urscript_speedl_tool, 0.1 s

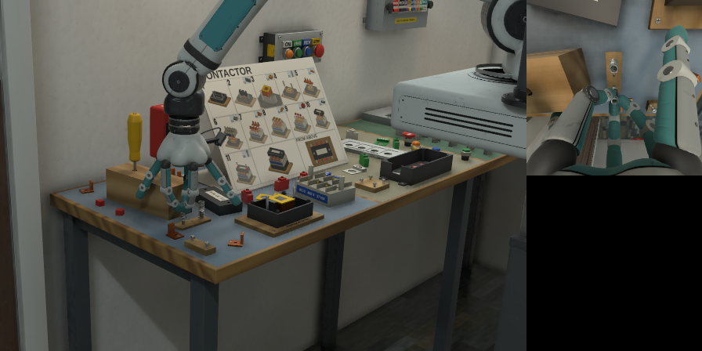R -138 497 1356, 0 100 0, -12 0 -99, 7, tips 0 -11 147, 100 -32 140, 8 10 147, -7 9 146, -97 -31 142. Base. Camera 548, 1 30 95, 100 -4 0

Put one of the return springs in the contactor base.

speedl(in_tool([0.045, -0.011, -0.111, 0.00, 0.01, -0.26]), a=5)
rq_move(255)
set_thumb([0.000, 0.000, 0.000])
set_index([0.000, 0.000, 0.000])
set_middle([0.000, 0.000, 0.000])
set_ring([0.000, 0.000, 0.000])
set_little([0.000, 0.000, 0.000])
set_base([0.000, 0.000, 0.00])
